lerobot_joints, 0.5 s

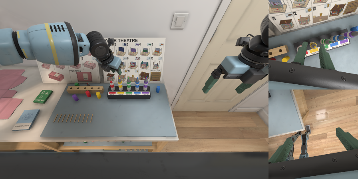R joints 109 66 -76 121 -81 102 -124, 389 -313 1097, 1 0 -100, 0 -100 0, 110. L joints 117 26 -111 87 87 -54 36, 600 96 997, 35 -20 -92, -47 -88 1, 31. Torso joints 479. Base. Head 0 50. Camera 139 0 1395, 64 0 -77, 0 -100 0
{"right_j1.pos": 108.5, "right_j2.pos": 66.1, "right_j3.pos": -76.3, "right_j4.pos": 120.9, "right_j5.pos": -81.4, "right_j6.pos": 102.4, "right_j7.pos": -124.2, "right_grip.pos": 100, "left_j1.pos": 116.7, "left_j2.pos": 26.0, "left_j3.pos": -110.7, "left_j4.pos": 86.7, "left_j5.pos": 86.9, "left_j6.pos": -54.2, "left_j7.pos": 35.9, "left_grip.pos": 28, "t1.pos": 478.5, "forward.pos": 0.0, "left.pos": 0.0, "turn_left.pos": 0.0, "pan.pos": 0.0, "tilt.pos": 50.1}

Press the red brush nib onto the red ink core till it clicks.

{"right_j1.pos": 108.4, "right_j2.pos": 66.1, "right_j3.pos": -76.4, "right_j4.pos": 120.8, "right_j5.pos": -81.4, "right_j6.pos": 102.3, "right_j7.pos": -124.2, "right_grip.pos": 100, "left_j1.pos": 115.3, "left_j2.pos": 32.1, "left_j3.pos": -111.0, "left_j4.pos": 77.8, "left_j5.pos": 94.3, "left_j6.pos": -60.0, "left_j7.pos": 30.1, "left_grip.pos": 28, "t1.pos": 478.5, "forward.pos": -0.1, "left.pos": 0.0, "turn_left.pos": 0.0, "pan.pos": 0.0, "tilt.pos": 50.1}
